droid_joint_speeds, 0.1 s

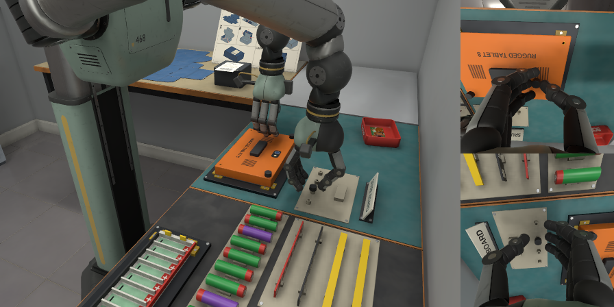R joints 109 18 -123 88 -64 20 -21, 573 -112 54, -2 1 -100, -100 0 2, 25, tips 0 -22 145, 23 20 146, 0 21 147, -23 20 146. L joints 104 22 -104 119 -75 6 93, 421 56 72, 1 -2 -100, 5 100 -2, 11, tips 0 13 144, 23 -5 145, 0 -16 147, -23 -9 145. Torso joints 659. Base. Camera 668 -722 467, -36 79 -50, 91 41 -1

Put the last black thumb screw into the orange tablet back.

[-0.11, -0.19, 0.02, -0.15, 0.03, -0.02, 0.07, 0.80, 0.000, 0.000, 0.000, 0.000, 0.000, 0.000, 0.000, 0.000, 0.000, 0.000, 0.000, 0.000, 0.20, 0.23, -0.16, 0.73, 0.14, -0.13, 2.39, 1.00, 0.000, 0.000, 0.000, 0.000, 0.000, 0.000, 0.000, 0.000, 0.000, 0.000, 0.000, 0.000, 0.003, 0.000, 0.000, 0.00]
